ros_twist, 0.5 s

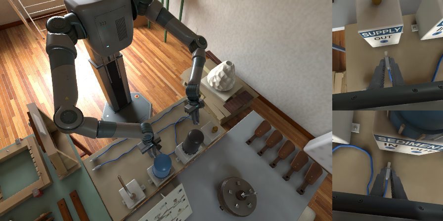R 687 -220 19, 22 -2 -97, -10 -99 0, 18. L 728 145 45, 42 -5 -91, -11 -99 0, 16. Base. Camera 901 -400 1017, -33 40 -85, 69 72 6

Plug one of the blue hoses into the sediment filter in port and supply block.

right_twist: {linear: {x: 0.000, y: 0.001, z: 0.000}, angular: {x: 0.00, y: 0.00, z: 0.00}}
right_gripper: {position: 0.016}
left_twist: {linear: {x: 0.000, y: 0.001, z: -0.001}, angular: {x: 0.00, y: 0.00, z: 0.00}}
left_gripper: {position: 0.000}
cmd_vel: {linear: {x: 0.000, y: 0.000}, angular: {z: 0.000}}
